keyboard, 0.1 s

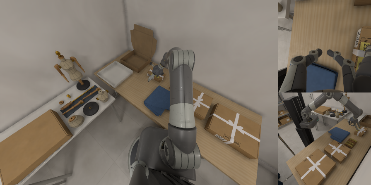R 116 735 658, -47 88 -5, 50 32 80, 14, tips 0 -20 176, 30 124 157, 0 17 178, -30 125 156. Base. Camera 836, 0 83 55, 100 0 0

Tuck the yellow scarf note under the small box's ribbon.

> a2 r3 w2 i1 j1
